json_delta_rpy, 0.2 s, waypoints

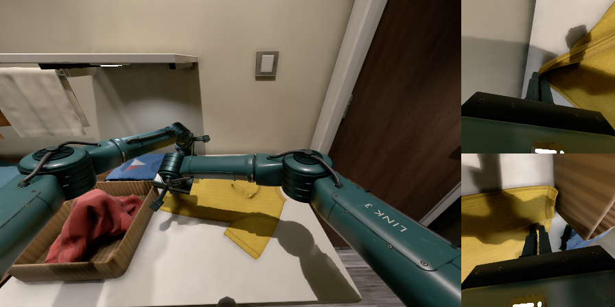R 528 194 20, 45 29 -84, 0 95 32, 6. L 737 165 41, 60 0 -80, -80 1 -60, 2. Base. Head -1 31. Camera 118 -2 426, 85 -2 -52, -2 -100 0

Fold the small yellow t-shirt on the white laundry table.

{"right": {"position": {"x": -0.8, "y": -0.9, "z": -8.9}, "rotation": {"roll": -0.3, "pitch": 0.8, "yaw": -0.1}, "grip": 0.07}, "left": {"position": {"x": 3.0, "y": -0.1, "z": 0.0}, "grip": 0.01}, "base": {"forward": -0.1, "left": 0.0, "turn_left": 0.0}}
